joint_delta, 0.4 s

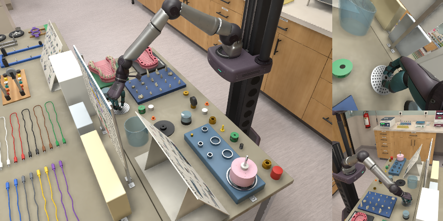R joints 11 61 7 71 45 30 -84, 705 14 22, 0 0 -100, 78 63 0, 15, tips 15 31 124, 24 60 126, 7 61 126, -10 40 63, -22 39 57. Torso joints 677. Base. Camera 792 1080 923, -23 -70 -67, -94 35 -5

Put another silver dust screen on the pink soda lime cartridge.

R495480492505493512517485t501510497i499495498m500495498r500500495l501500497 B500500500
